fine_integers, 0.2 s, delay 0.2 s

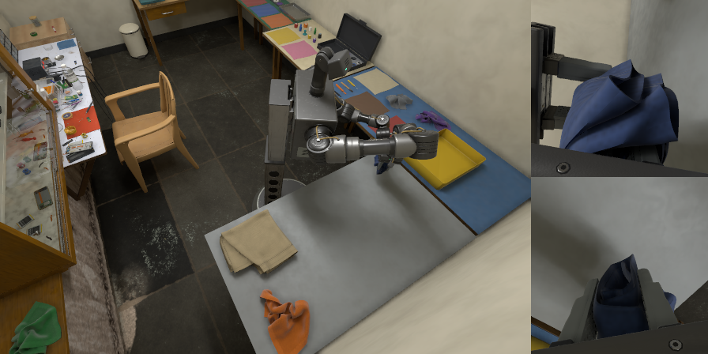R 484 -89 900, 0 1 -100, -99 11 0, 36. L 488 -71 906, -12 -98 -14, 2 14 -99, 11. Base. Camera -115 -977 2038, -3 56 -83, 100 7 1
48429,-8913,90004,-20920,23381,101,3624,48757,-7090,90598,-1461,-23118,20079,1063,0,0,0

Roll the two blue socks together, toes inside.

48316,-9033,89999,-20953,23415,6,3481,49110,-6072,90749,-1360,-23135,20097,1071,0,0,4
